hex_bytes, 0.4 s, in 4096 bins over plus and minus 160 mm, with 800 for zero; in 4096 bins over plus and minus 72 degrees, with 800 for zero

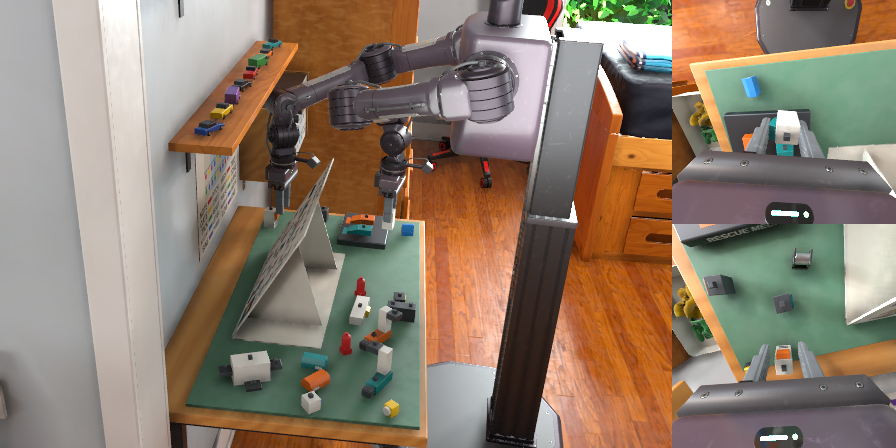R -107 880 1861, 0 100 0, -26 0 -97, 40. L 180 864 1804, 0 100 0, -29 0 -96, 38. Base. Camera 954, 2 45 89, 100 -4 0

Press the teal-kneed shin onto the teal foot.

800800800800800800A3D6957FD7797FE8023BEB55800800800
